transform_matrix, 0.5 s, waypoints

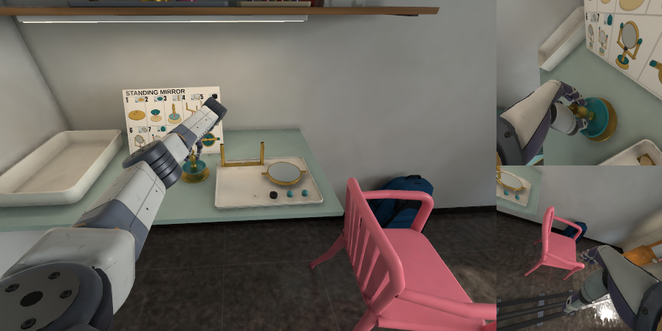R 419 -269 304, 0 0 -100, 99 17 0, 96, tips 15 -12 123, 21 106 124, 4 106 125, -13 107 122, -28 104 102. L 571 650 85, 1 0 -100, 59 -81 0, 25, tips 15 -26 124, 24 -66 125, 6 -67 125, -10 -40 64, -21 -39 59. Base. Head 36 36. Camera 121 51 568, 65 47 -59, 59 -81 0
right matrix: -0.170 0.985 0.003 0.419 0.985 0.170 -0.001 -0.269 -0.001 0.003 -1.000 0.304; gripper: 0.096; thumb: 0.015 -0.012 0.123; index: 0.021 0.106 0.124; middle: 0.004 0.106 0.125; ring: -0.013 0.107 0.122; little: -0.028 0.104 0.102
left matrix: 0.810 0.586 0.006 0.571 0.586 -0.810 -0.001 0.650 0.005 0.004 -1.000 0.085; gripper: 0.025; thumb: 0.015 -0.026 0.124; index: 0.024 -0.066 0.125; middle: 0.006 -0.067 0.125; ring: -0.010 -0.040 0.064; little: -0.021 -0.039 0.059
base: 0.000 0.000 0.000
head: 0.629 0.632

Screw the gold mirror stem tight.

right matrix: -0.170 0.985 0.003 0.419 0.985 0.170 0.000 -0.269 0.000 0.003 -1.000 0.304
left matrix: 0.766 0.643 -0.005 0.570 0.643 -0.766 0.003 0.649 -0.002 -0.005 -1.000 0.085; thumb: 0.015 -0.028 0.124; ring: -0.010 -0.040 0.066
head: 0.627 0.632
